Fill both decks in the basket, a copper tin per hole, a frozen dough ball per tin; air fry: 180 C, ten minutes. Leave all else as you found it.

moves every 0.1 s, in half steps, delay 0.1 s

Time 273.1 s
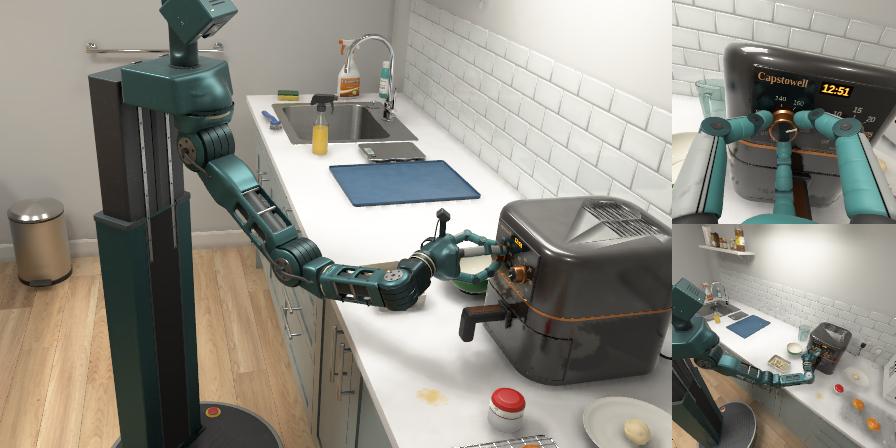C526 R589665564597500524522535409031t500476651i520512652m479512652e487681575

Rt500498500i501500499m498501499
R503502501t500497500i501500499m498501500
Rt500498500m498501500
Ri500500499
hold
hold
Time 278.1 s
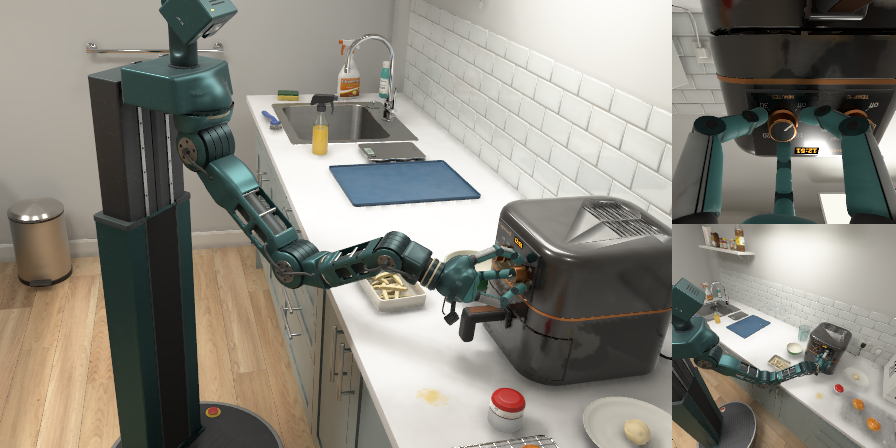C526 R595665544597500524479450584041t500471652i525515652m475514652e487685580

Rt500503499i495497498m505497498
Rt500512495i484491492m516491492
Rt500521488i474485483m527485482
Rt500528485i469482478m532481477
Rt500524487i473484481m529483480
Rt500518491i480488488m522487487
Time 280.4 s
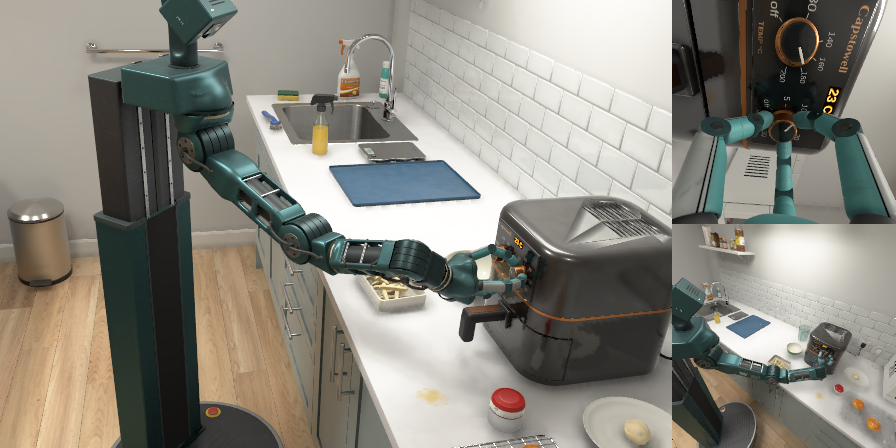C526 R595664543597500523509409460027t500477651i518510650m481511651e492662567

R496502501516500505500i472482480m530480478
Ri472482480m530480478
Ri472482480m530480478
Ri472482480m530480478
Ri472482480m530480478
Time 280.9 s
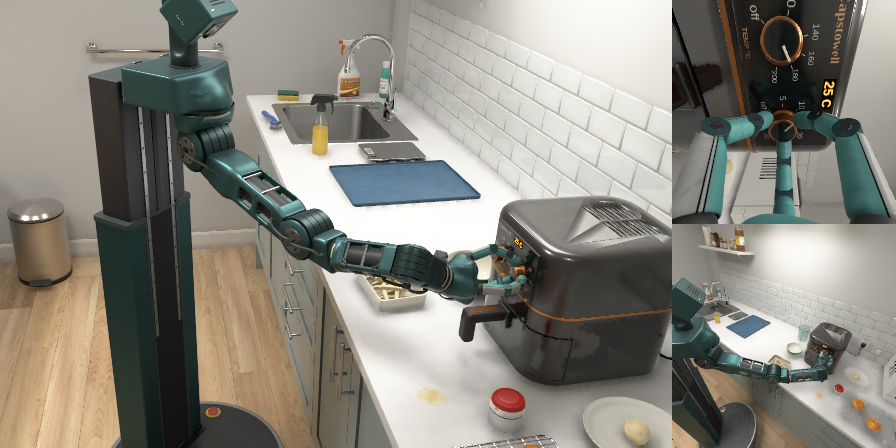C526 R595664543597500523512414451027t500477651i518510650m481511651e492658565

Ri472482480m530480478
Ri472482480m530480478
Ri472482480m530480478
Ri472482480m530480478
Ri472482480m530479478
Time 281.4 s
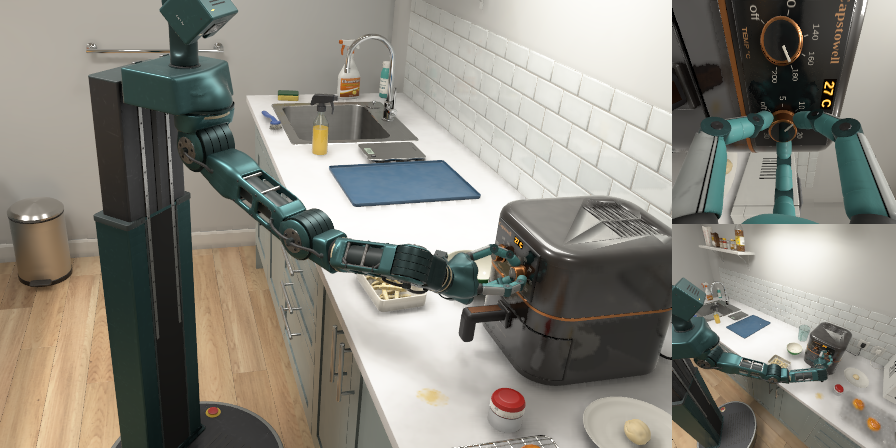C526 R595664543597500523512414451027t500477651i518510650m481511651e492658565

Ri472482480m530479478
Ri472482480m530479478
Ri472482480m530479477
Ri472482480m530479477
Ri472482480m530479477
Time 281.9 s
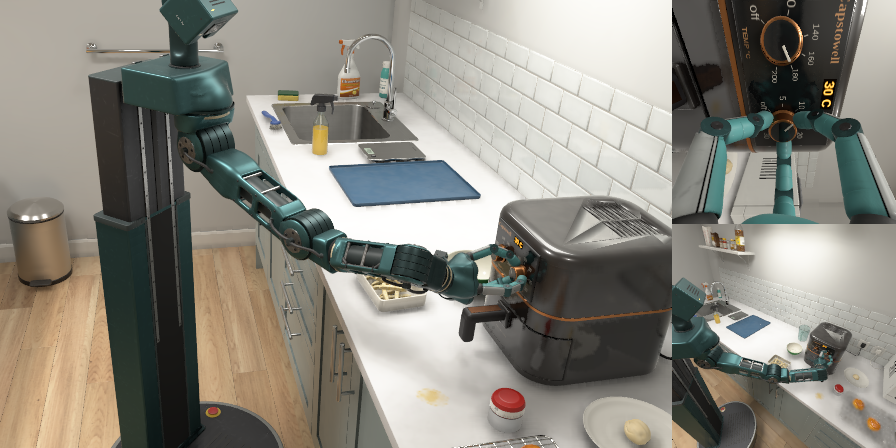C526 R595664543597500523512414451027t500477651i518510650m481511651e492658565

Ri472482480m529479477
Ri472482480m529479477
Ri472482480m529479477
Ri472482480m529479477
Ri472482480m529479477
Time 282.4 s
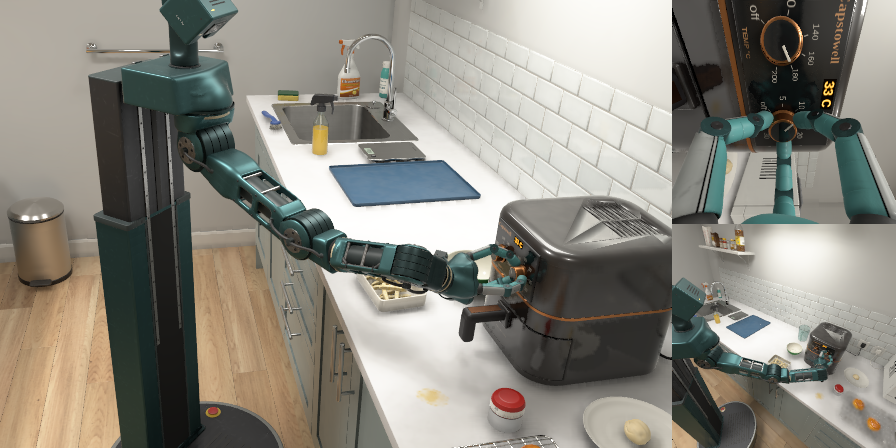C526 R595664543597500523512414451027t500477651i518510650m481511651e492658565

Rt500525487i473483482m529480479
Rt500512495i486491493m515489492
Rt500499500i499500500m501500500
Ri501500500m499500500
R499502503t500499500i501501500m499501500
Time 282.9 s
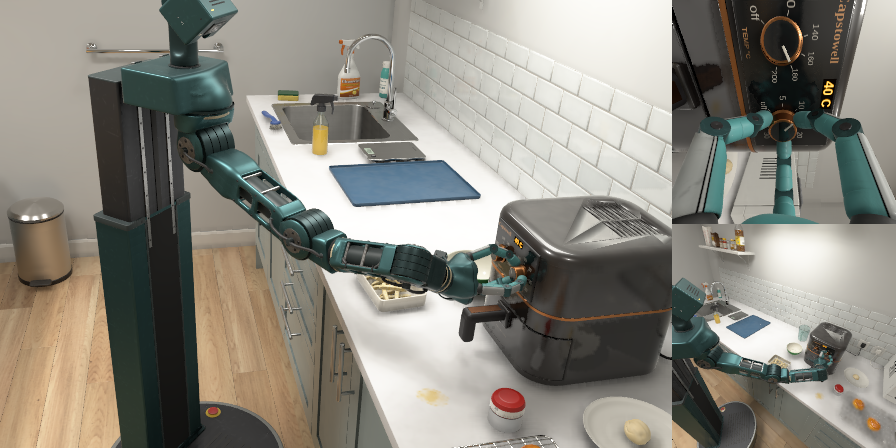C526 R595664543597500523512414451031t500475651i519511651m479512652e492659565

Rt500498499i501501499m499501499
Rt500497499i502501499m499501499
Rt500498500
hold
Rt500501500
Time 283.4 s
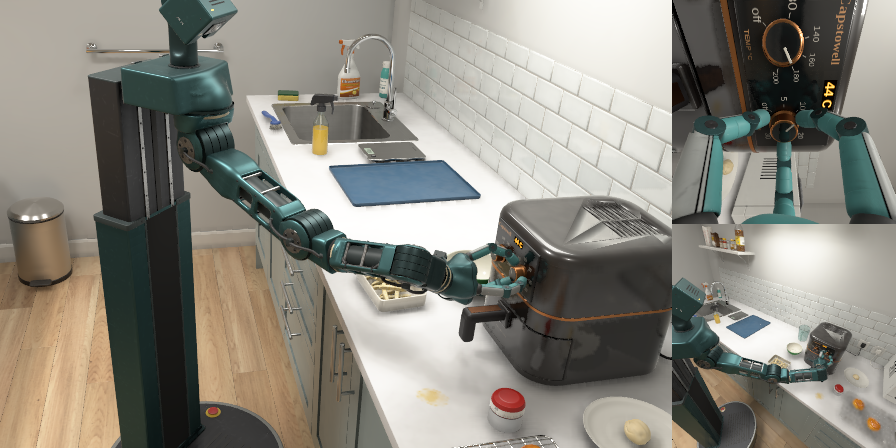C526 R595665543597500524512414451035t500473651i521512650m477513651e492659565

Rt500501500
R489500498
R470500493
R448500503505496496500
R430500524511490490500t500498501i503502501m498501501
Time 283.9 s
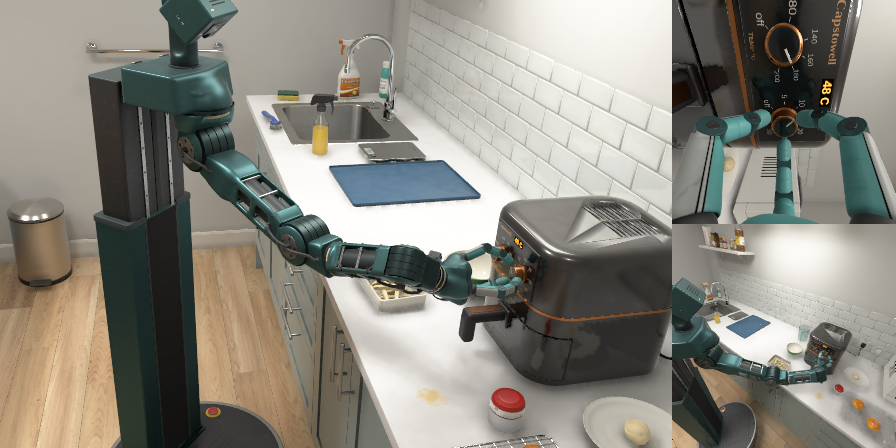C526 R589665543597499524512414450035t500474651i522512650m477513651e489665565

R419504553516486486500t500497501m497502501
R412506578520482483500t500497501i504502502
R414508596518480484500m498501501
R419508605512482485500
R427508609509486489500
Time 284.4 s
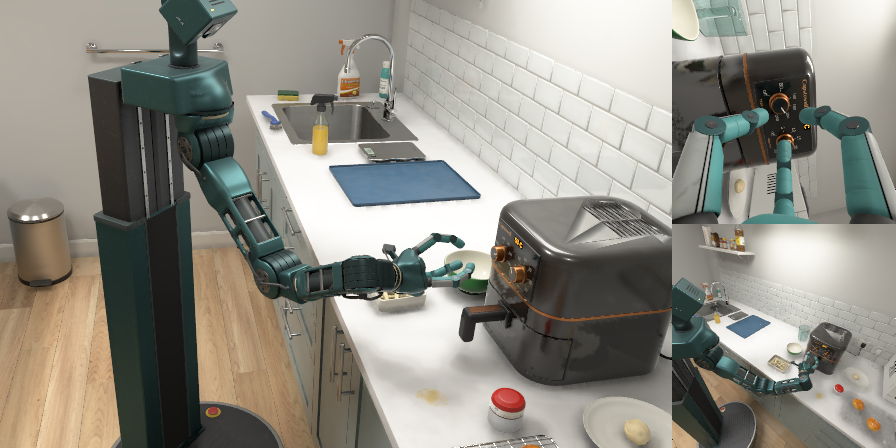C526 R567666564592483536509421440042t500471652i526515652m474515652e475692575

R431508614506488492500t500499500
R436506617504488494500
R438504618506488498500
R438502618508488499500
R438500618509486501500
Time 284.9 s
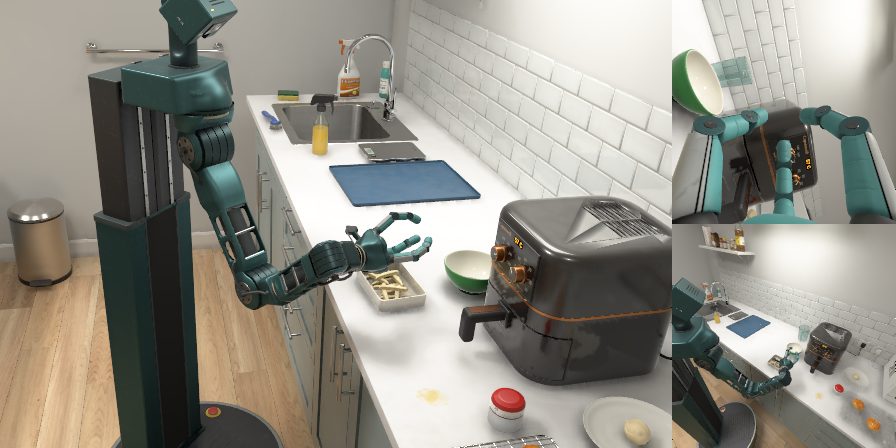C526 R550667594588478543512424436043t500470652i526515652m474515652e463708593

R436498617509484503500
R435498615510480505500
R435496613511478507500
R434496611512474511500
R433498609513470513500
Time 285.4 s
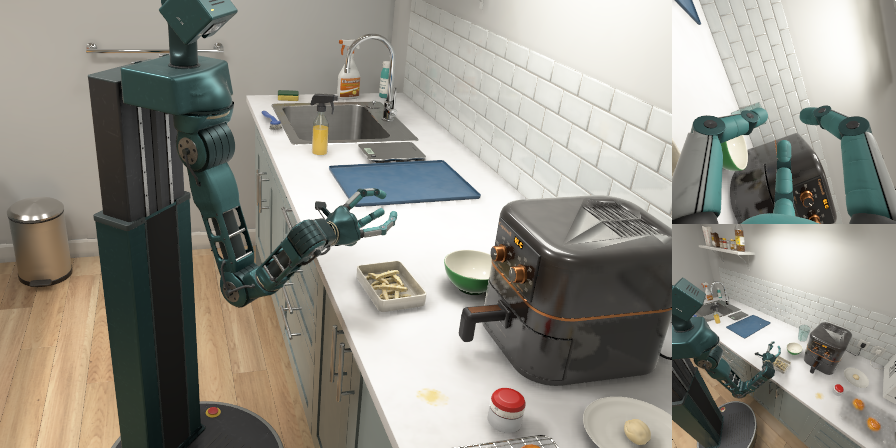C526 R532667625581479555528432432043t500470652i526515652m474515652e453715607

R433498609514468516500
R433498609513464519500
R431498608511460521500
R430500606511456526500
R430500606510452528500
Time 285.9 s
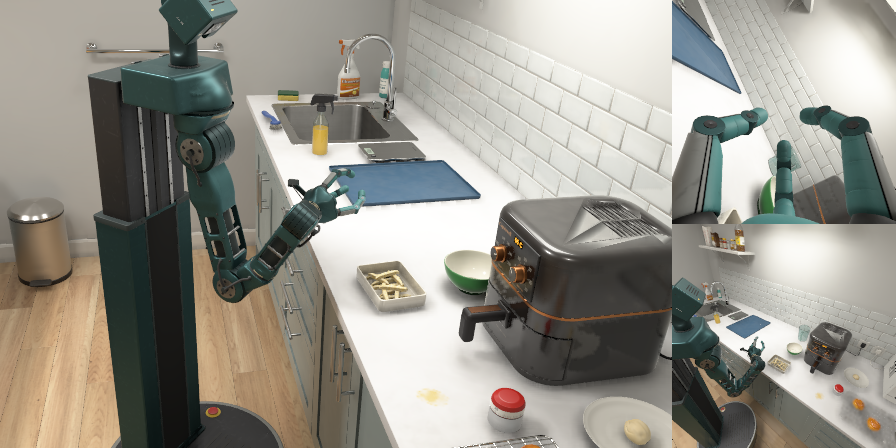C526 R513667655562485577561448440043t500470652i526515652m474515652e448717614

R430500606508450531500
R428500606505448534500
R427500603499446536500
R424500601496444537500
R421498598493444536500
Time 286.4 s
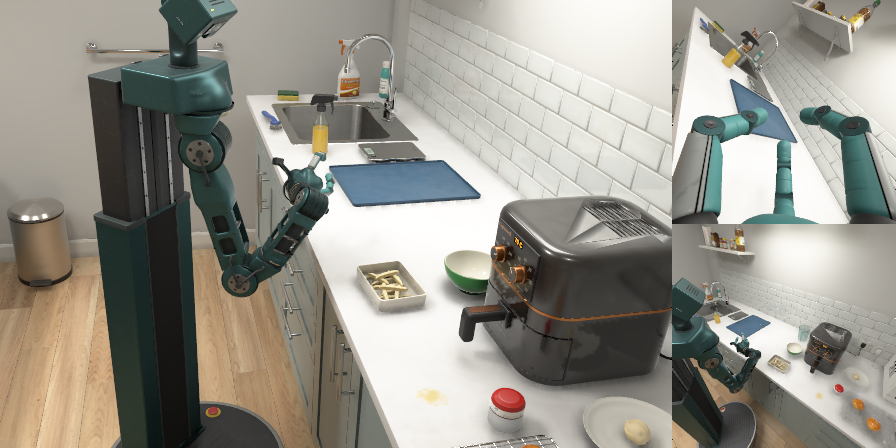C526 R492667683524496597594474476043t500470652i526515652m474515652e454716621

R417496593491446535500
R426496580489454529500
R443498562491464522500
R466498537494476515500
R486498515
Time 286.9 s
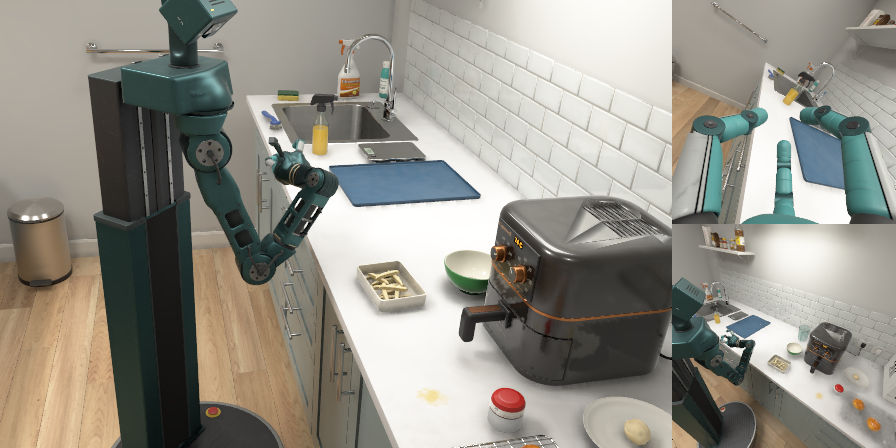C526 R475667701489505599599496511043t500470652i526515652m474515652e459714630

hold
hold
hold
R500500500
hold
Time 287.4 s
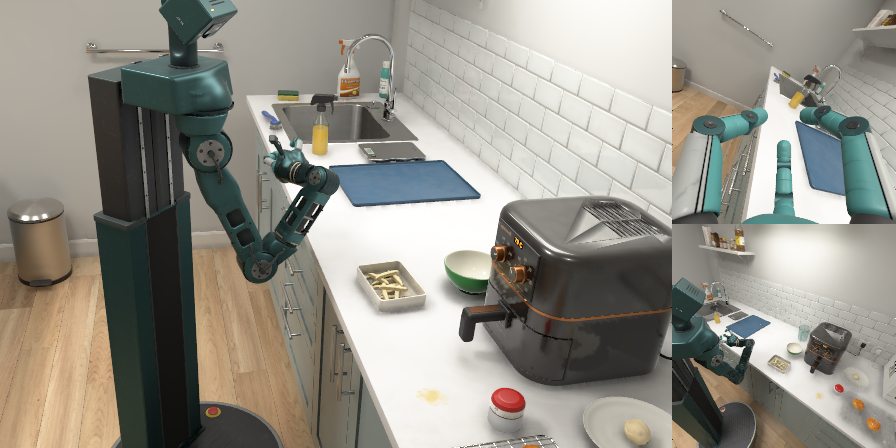C526 R474667702486506599599497514043t500470652i526515652m474515652e460713631

hold
hold
B500500497
B501500489
B503500476
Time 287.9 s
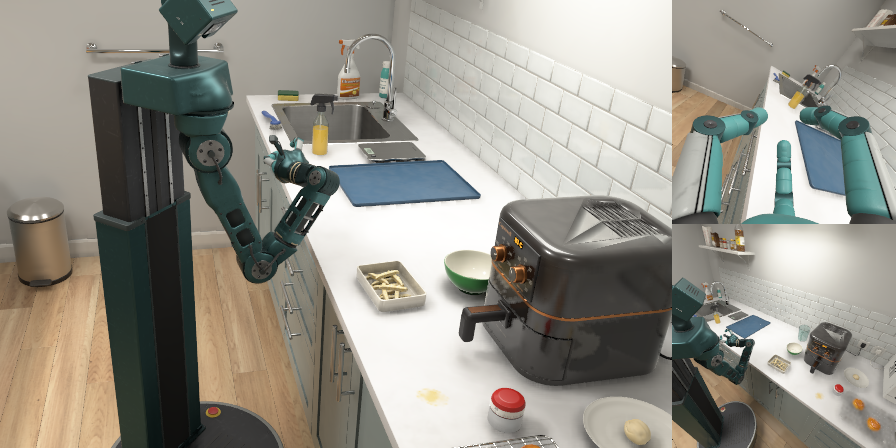C526 R475667701487506599599497513043t500470652i526515652m474515652e460713631

B505500463
R503500497 B506500452
B507500442
B507500434
B508499428
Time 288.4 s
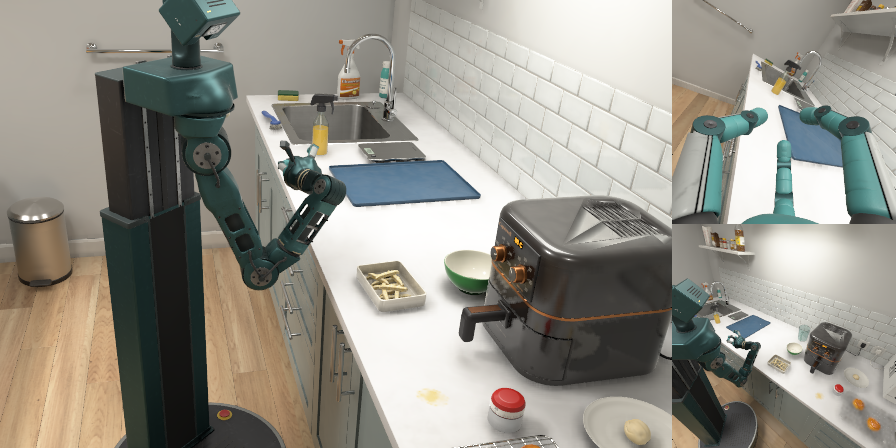C526 R490667687506506600600497494043t500470652i526515652m474515652e462713621

B509499424
B510499421
R501500497 B510499421
B509499423
B508499427
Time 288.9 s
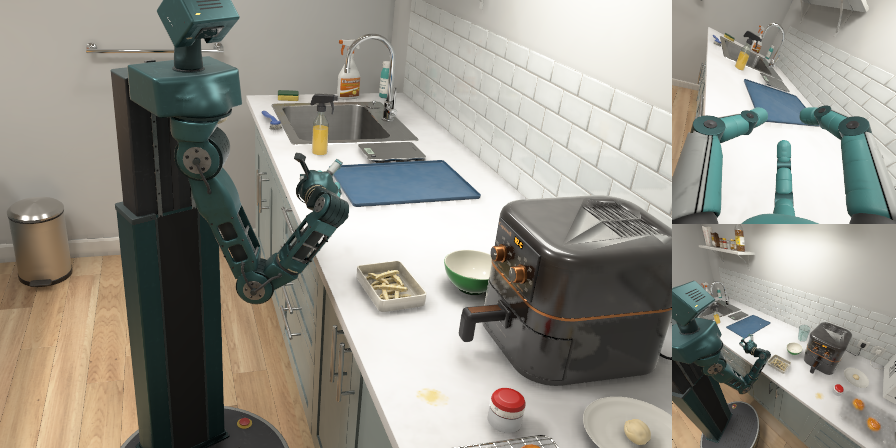C526 R506667663531506595595498469043t500470652i526515652m474515652e462713608

B508499432
B507499440
B506500450
B504500462
R499500503 B503500473
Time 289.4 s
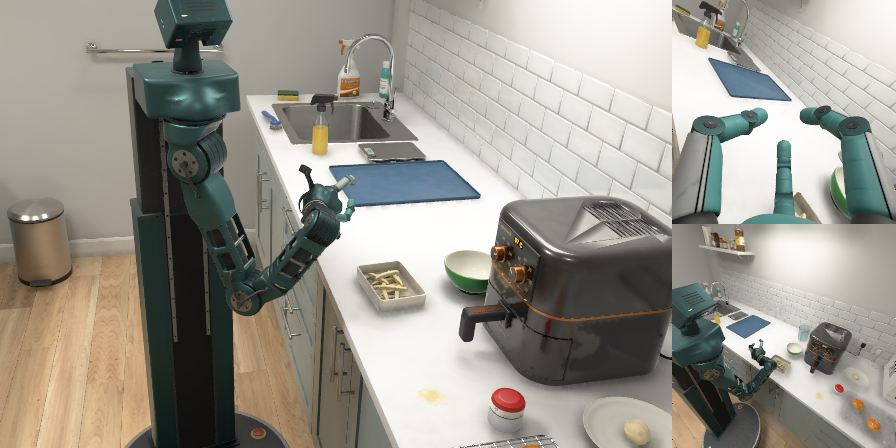C526 R514667638552506585585498448043t500470652i526515652m474515652e458713594

B502500485
R499500504 B504500492
B512500488
B525499475
B538498461
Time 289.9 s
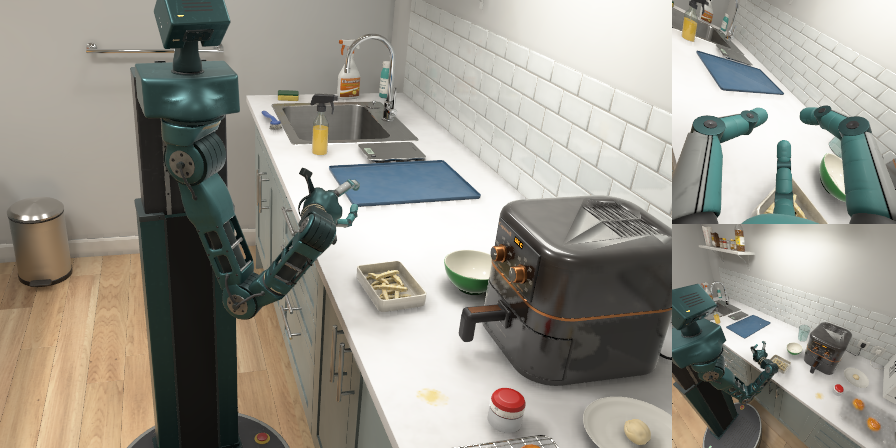C526 R516667629558506581582497442043t500470652i526515652m474515652e458714586

R502500487 B549498450
B557497443
B562496436
R499498498 B564496434
B564496436
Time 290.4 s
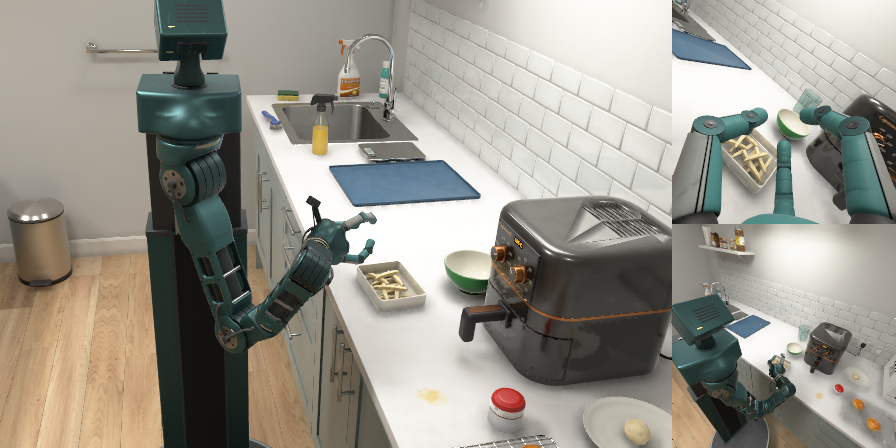C526 R524667584572506569569498428043t500470652i526515652m474515652e458713559

B560497439
B553497445
B544498454
B533498466
R499500509 B520499480
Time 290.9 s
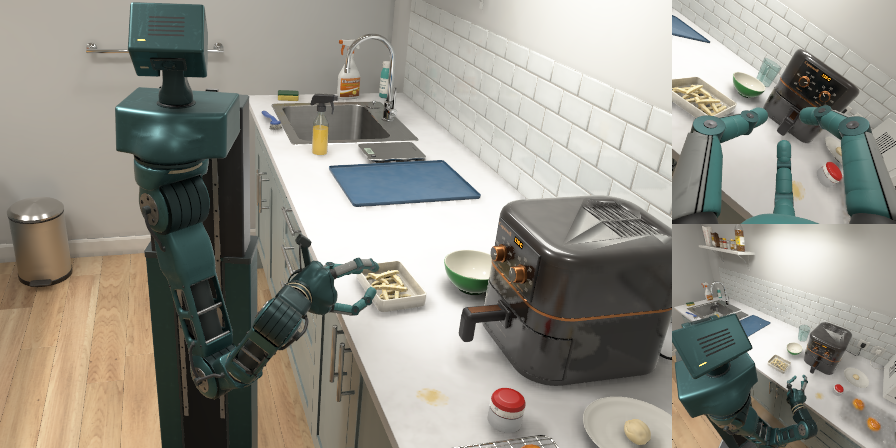C526 R521667533585505552552498415043t500470652i526515652m474515652e451713519

R501500508
hold
hold
hold
R499500496
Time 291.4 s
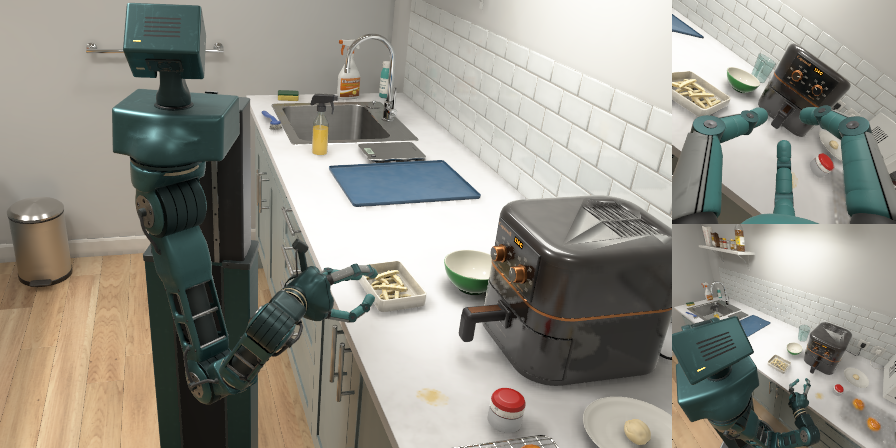C526 R521667533586506551551497414043t500470652i526515652m474515652e450713518

hold
hold
hold
hold
hold
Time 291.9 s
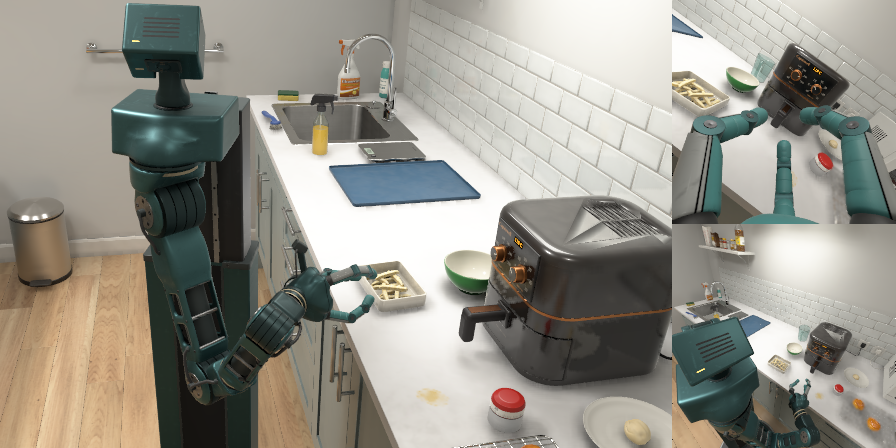C526 R521667532586506551551497414043t500470652i526515652m474515652e450713518

hold
hold
hold
hold
hold
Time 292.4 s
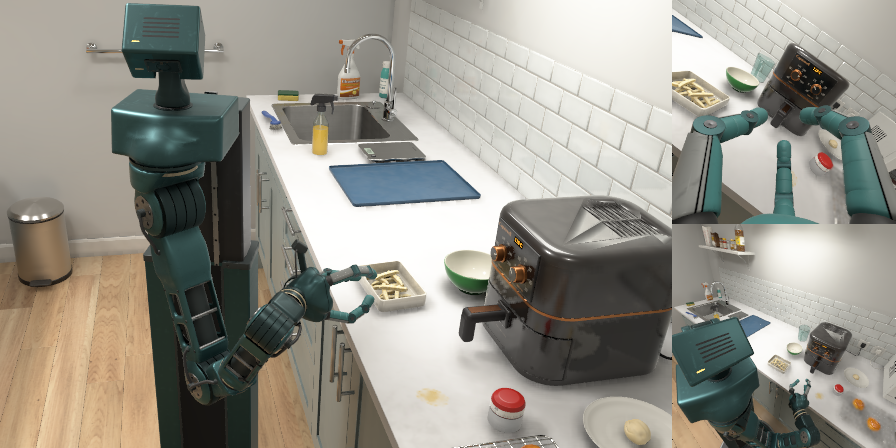C526 R520667532586506551551497414043t500470652i526515652m474515652e450713518

hold
hold
hold
hold
hold
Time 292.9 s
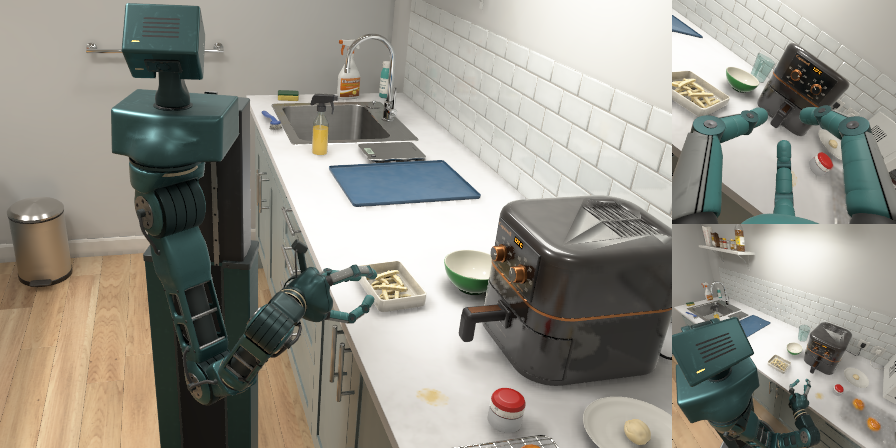C526 R520667532586506551551497414043t500470652i526515652m474515652e450713518

hold
hold
hold
hold
hold
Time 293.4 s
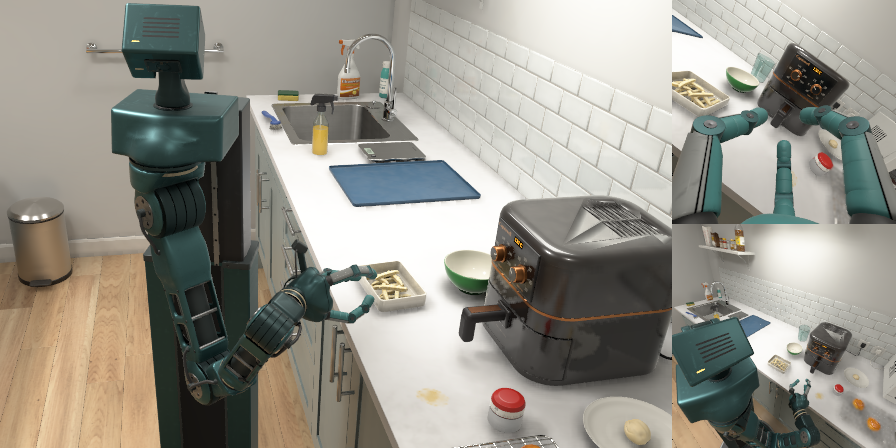C526 R520667532586506551551497414043t500470652i526515652m474515652e450713518

hold
hold
hold
hold
hold
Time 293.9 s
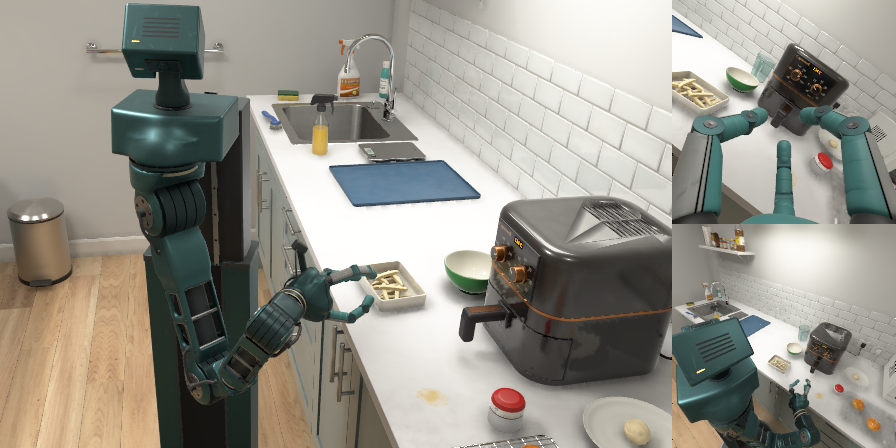C526 R520667532586506551551497414043t500470652i526515652m474515652e450713518

hold
hold
hold
hold
hold
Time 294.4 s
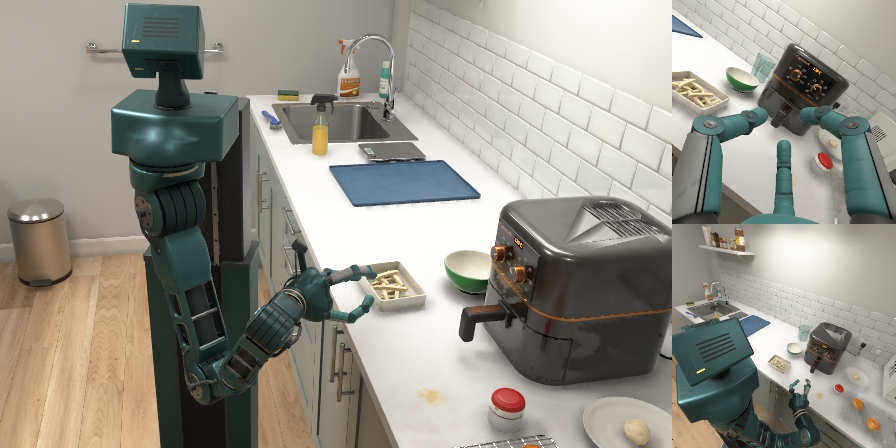C526 R520667532586506551551497414043t500470652i526515652m474515652e450713518

hold
hold
hold
hold
hold
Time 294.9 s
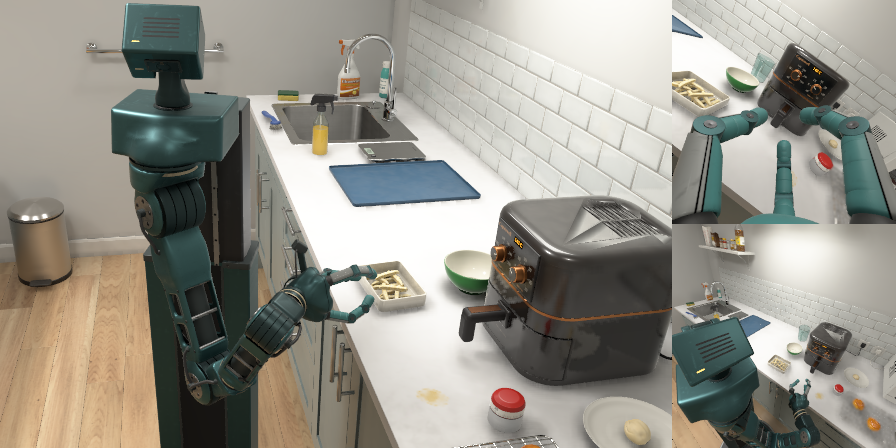C526 R520667532586506551551497414043t500470652i526515652m474515652e450713518

hold
hold
R500498500
R500488500e500488500
R500472500e500472500
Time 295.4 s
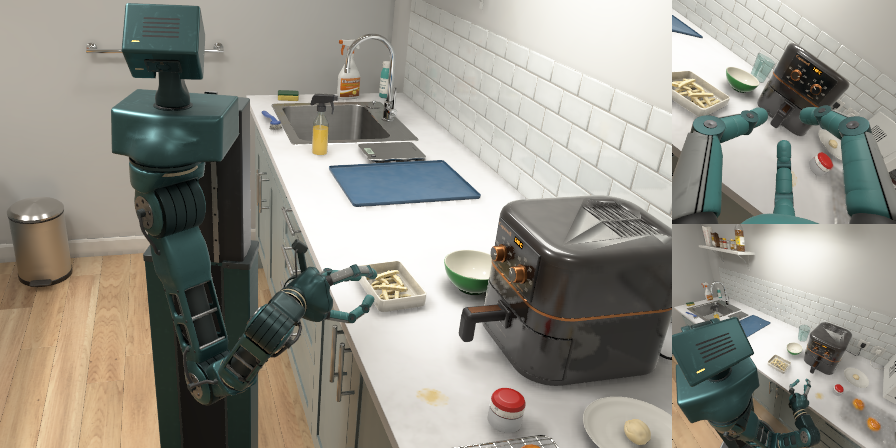C526 R521666532586506551551498414043t500470652i526515652m474515652e450713518

R500456500e502458499
R500450500e503454497
R500450500e503454497
R500456500e500456500
R500468500e494462506
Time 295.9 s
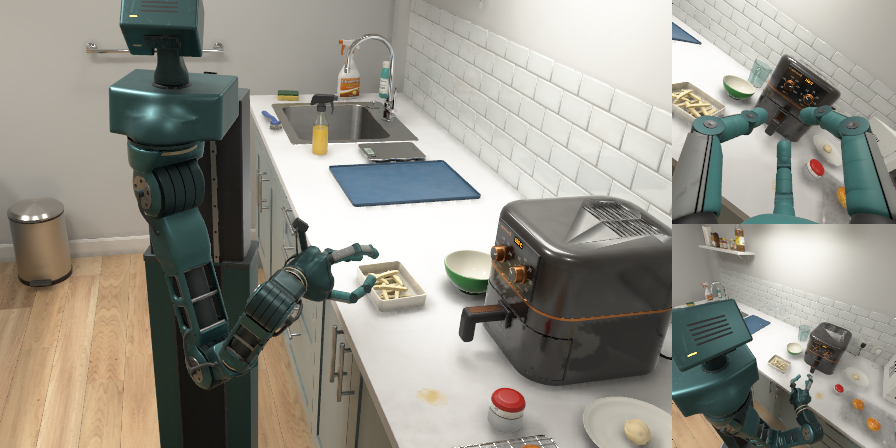C526 R521653532586506551551497414043t500470652i526515652m474515652e451701517

hold
hold
hold
hold
hold
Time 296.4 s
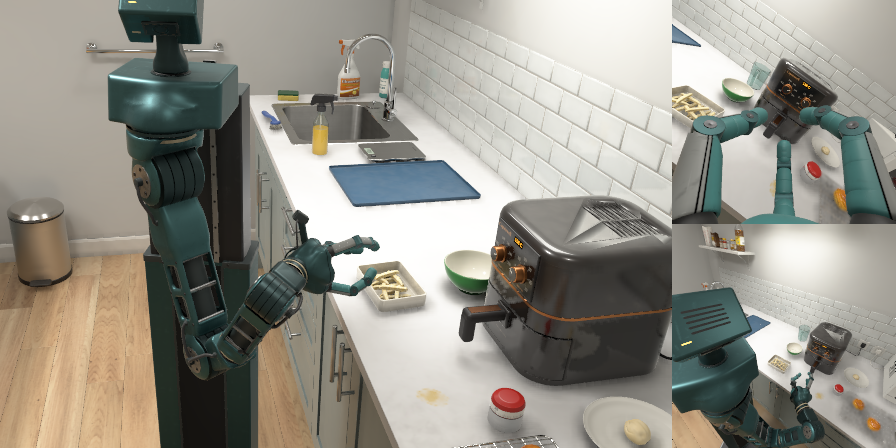C526 R521652532586506551551497414043t500470652i526515652m474515652e450699518

hold
hold
hold
hold
hold
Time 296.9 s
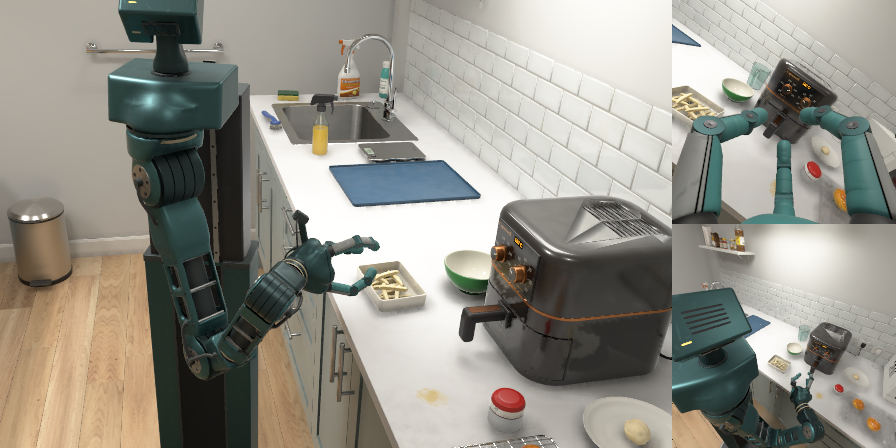C526 R521652532586506551551497414043t500470652i526515652m474515652e450699518

hold
hold
hold
hold
hold
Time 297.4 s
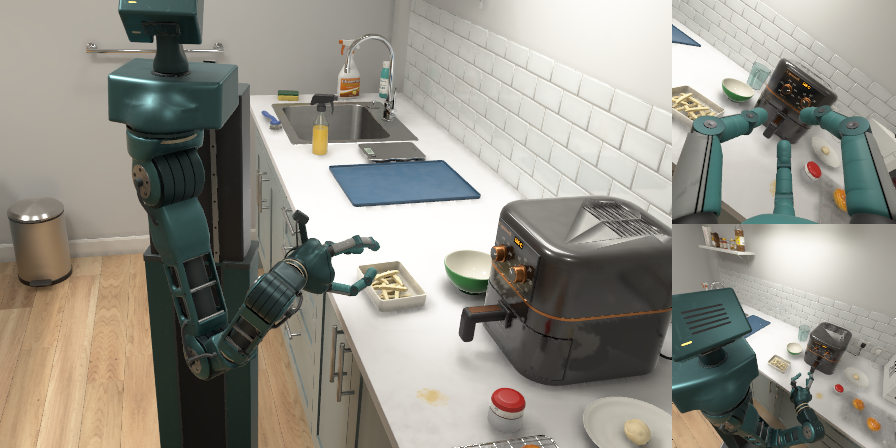C526 R521652532586506551551497414043t500470652i526515652m474515652e450699518

hold
hold
hold
hold
hold
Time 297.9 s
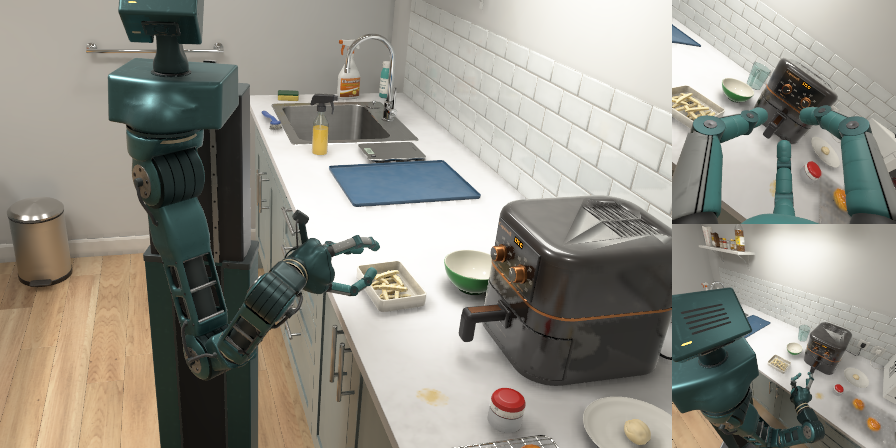C526 R521652532586506551551497414043t500470652i526515652m474515652e450699518

hold
B500500503
B500500511
B500500524
R501500502 B500500539
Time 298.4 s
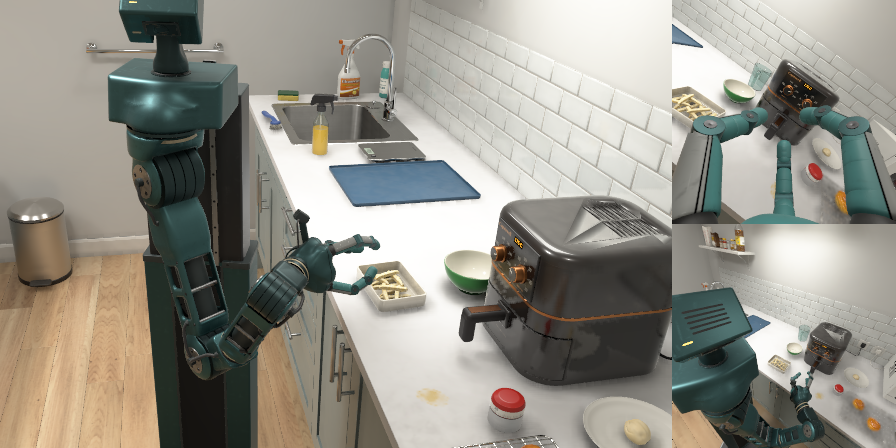C526 R521652535584506554554497416043t500470652i526515652m474515652e452699518

B500500551
B500500561
B500500568
B501500574
B501500576
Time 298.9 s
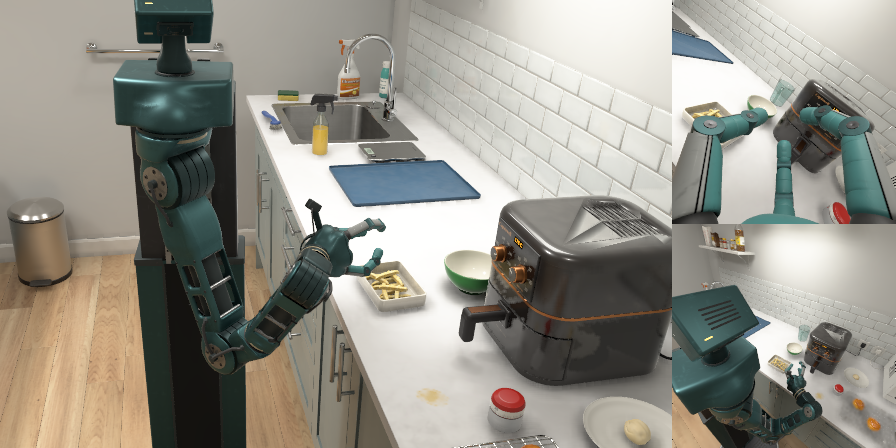C526 R525652556570506571571497430043t500470652i526515652m474515652e460699524

B501500576
B501500574
R499500503 B501500569
B501500562
B501500552
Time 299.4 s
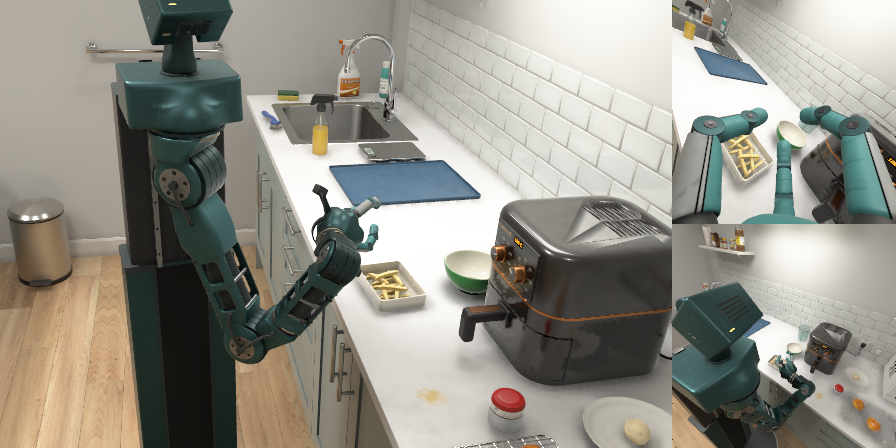C526 R522652581549506587587497451043t500470652i526515652m474515652e468699533

R499498498 B501500540
B500500527
B500500513
R499500498
hold
